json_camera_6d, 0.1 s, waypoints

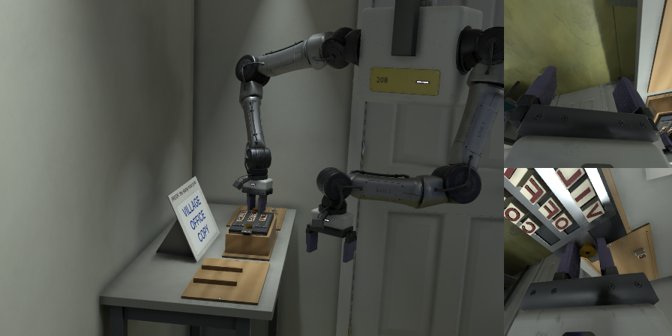R 16 136 1973, -4 98 19, -86 -13 50, 31. L 196 209 1420, -3 98 19, -79 -15 60, 94. Base. Camera 612, 3 -98 -19
{"right": {"position": [0.016, 0.136, 1.973], "rotation": [-0.515, 0.146, -0.844, -0.856, -0.129, 0.500], "gripper": 0.031}, "left": {"position": [0.196, 0.209, 1.420], "rotation": [-0.617, 0.132, -0.776, -0.786, -0.146, 0.600], "gripper": 0.094}, "base": [0.000, 0.000, 0.000]}

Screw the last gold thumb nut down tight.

{"right": {"position": [0.016, 0.136, 1.972], "rotation": [0.224, 0.194, -0.955, -0.974, 0.011, -0.227], "gripper": 0.031}, "left": {"position": [0.196, 0.208, 1.420], "rotation": [-0.617, 0.132, -0.776, -0.786, -0.146, 0.600], "gripper": 0.094}, "base": [0.000, 0.000, 0.000]}
